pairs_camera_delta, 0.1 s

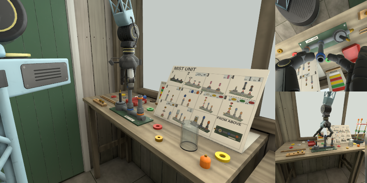R -43 -17 779, 1 98 22, -17 -21 96, 36, tips 0 -31 158, 30 122 159, 0 29 160, -30 125 157. Camera 312, -1 -97 -23

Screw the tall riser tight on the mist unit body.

position x=-1 y=-1 z=+0 rotation rx=+0.1 ry=-26.3 rz=-6.0 thumb thumb_x=+0 thumb_y=-1 thumb_z=+0 index index_x=+0 index_y=+4 index_z=-4 middle middle_x=+0 middle_y=+0 middle_z=+0 ring ring_x=+0 ring_y=-1 ring_z=+0
